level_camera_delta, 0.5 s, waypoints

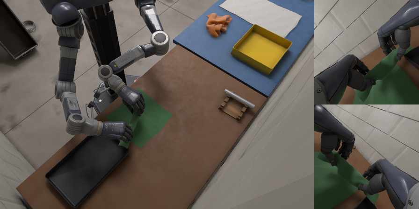R -125 957 413, 47 88 3, 88 -47 -3, 21, tips 20 20 127, 21 57 127, 2 55 129, -13 49 122, -28 49 109. L -89 959 521, 35 89 -31, -72 46 51, 21, tips 23 -21 126, 18 -59 127, 2 -54 129, -13 -51 122, -28 -49 110. Base. Camera 1910, 0 86 51, 100 0 0

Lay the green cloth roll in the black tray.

R499499500500500500485t496524495i499490497m502489494r501498499 L499499500500500500485t497455483i501524490m503517491r501505497l500499500 B595466347
